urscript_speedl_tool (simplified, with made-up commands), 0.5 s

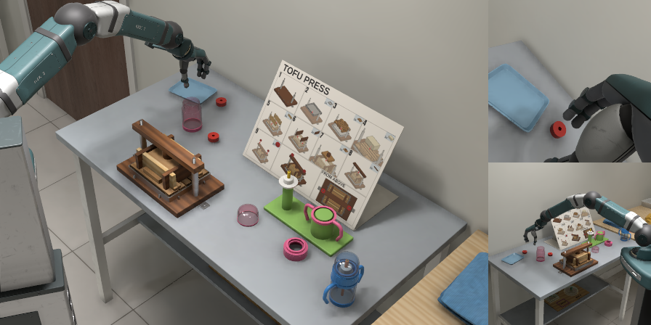R -142 1203 1810, -1 100 0, 59 1 80, 52, tips 15 13 124, 21 80 125, 4 80 125. Base. Camera 2137, 1 65 76, 100 -1 0

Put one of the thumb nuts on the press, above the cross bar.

speedl(in_tool([0.001, 0.001, 0.000, 0.00, 0.00, 0.00]), a=5)
rq_move(116)
set_thumb([0.000, 0.000, 0.000])
set_index([0.000, 0.000, 0.000])
set_middle([0.000, 0.000, 0.000])
set_base([0.074, -0.001, -0.073])
